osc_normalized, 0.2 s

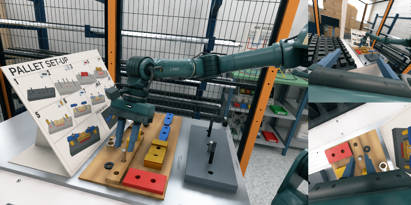R 593 -341 73, 26 21 -94, 65 -76 1, 28. L 439 278 287, 31 -95 -7, -95 -31 3, 110. Base. Camera 751 78 376, -46 -81 -37, -88 46 8

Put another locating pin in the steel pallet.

[0.001, 0.000, -0.079, 0.000, 0.000, 0.000, 0.49, 0.000, 0.000, 0.000, 0.000, 0.000, 0.000, -1.00, 0.000, 0.000, 0.000]
